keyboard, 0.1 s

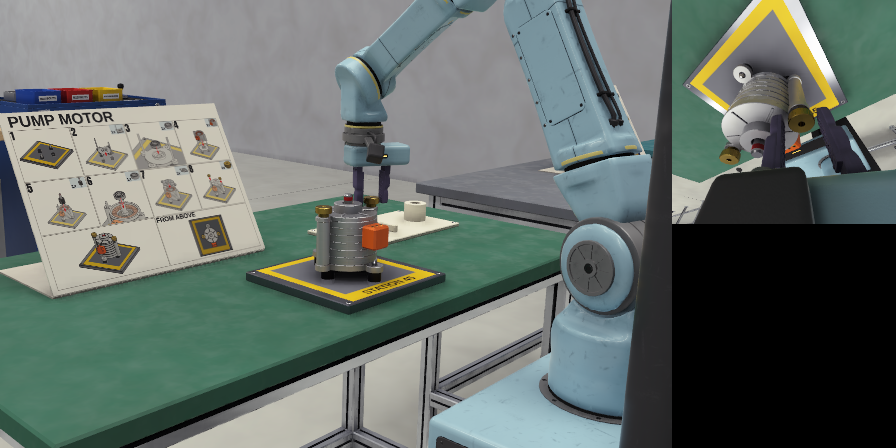R 49 246 1264, 0 100 0, 92 0 38, 33. Camera 382, 1 23 97, 100 -2 0

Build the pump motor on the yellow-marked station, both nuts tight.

> d2 s2 q12
